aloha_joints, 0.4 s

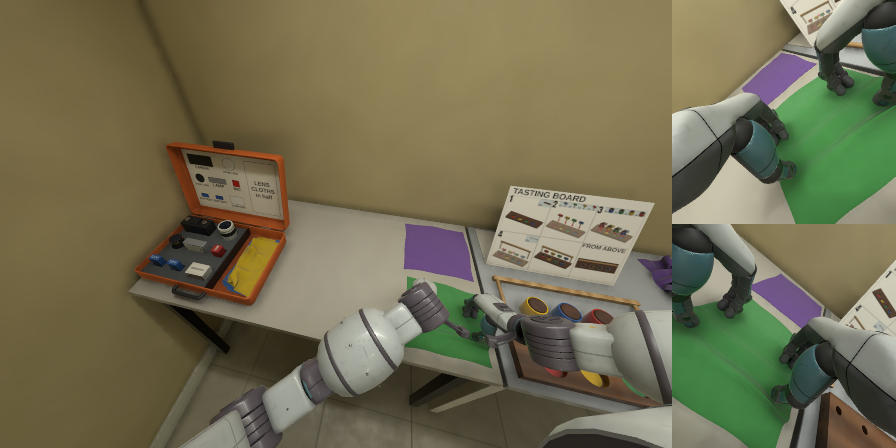R joints 16 93 -58 130 -2 -44 101, 374 -450 821, 0 0 -100, 98 -18 0, 43, tips 22 25 153, 30 89 154, 6 88 154. L joints 31 -1 -64 104 -6 -83 36, 436 -294 821, 0 1 -100, -86 51 0, 42, tips 21 -26 154, 30 -88 154, 6 -89 155. Torso joints 543. Base. Head -5 45. Camera 143 -7 1524, 70 -6 -71, -9 -100 0
[0.534, -0.017, -1.110, 1.823, -0.101, -1.446, 0.620, 0.36, 0.021, -0.026, 0.154, 0.030, -0.088, 0.154, 0.006, -0.089, 0.155, 0.282, 1.617, -1.011, 2.268, -0.029, -0.773, 1.765, 0.36, 0.022, 0.025, 0.153, 0.030, 0.089, 0.154, 0.006, 0.088, 0.154, 0.543, 0.000, 0.000, 0.000, -0.089, 0.786]

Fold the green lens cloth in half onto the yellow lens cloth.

[0.539, -0.020, -1.108, 1.835, -0.093, -1.459, 0.609, 0.32, 0.023, -0.031, 0.154, 0.030, -0.088, 0.154, 0.006, -0.089, 0.155, 0.288, 1.646, -1.003, 2.293, -0.007, -0.774, 1.763, 0.34, 0.022, 0.027, 0.153, 0.030, 0.089, 0.154, 0.006, 0.089, 0.155, 0.542, 0.000, 0.000, 0.000, -0.089, 0.786]
